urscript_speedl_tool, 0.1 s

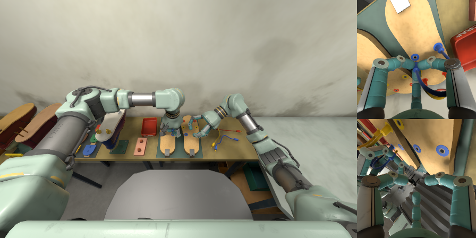R 70 491 331, -76 55 -35, 54 25 -80, 36, tips 0 -26 132, 23 13 132, -23 13 133. L -32 521 366, -4 100 8, -100 -3 -6, 7, tips 0 11 131, 11 -6 132, -10 -6 132. Base. Head 0 49. Camera 581, 0 75 66, 100 0 0

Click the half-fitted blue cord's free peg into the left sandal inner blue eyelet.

speedl(in_tool([0.000, 0.000, 0.000, 0.00, 0.00, 0.00]), a=5) # right
rq_move(189) # right
set_thumb([0.000, 0.000, 0.000]) # right
set_index([0.000, 0.000, 0.000]) # right
set_middle([0.000, 0.000, 0.000]) # right
speedl(in_tool([0.001, -0.002, 0.046, 0.07, 0.14, 0.00]), a=5) # left
rq_move(255) # left
set_thumb([0.000, 0.000, 0.000]) # left
set_index([0.000, 0.000, 0.000]) # left
set_middle([0.000, 0.000, 0.000]) # left
set_base([0.000, 0.000, 0.00])
set_head([0.00, 0.00])
